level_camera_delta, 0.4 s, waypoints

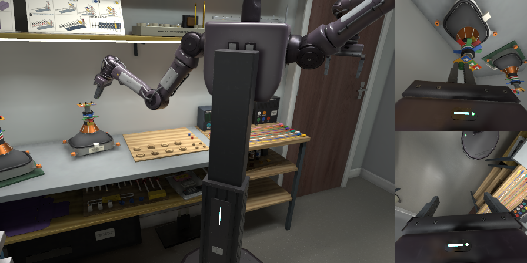R 616 155 1145, 0 100 0, -84 0 55, 110. L -533 353 1417, -49 87 8, -17 0 -99, 13. Base. Camera 661, 1 36 93, 100 -3 0

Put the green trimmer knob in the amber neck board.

R501500500 L457507474500504501487 B500500499
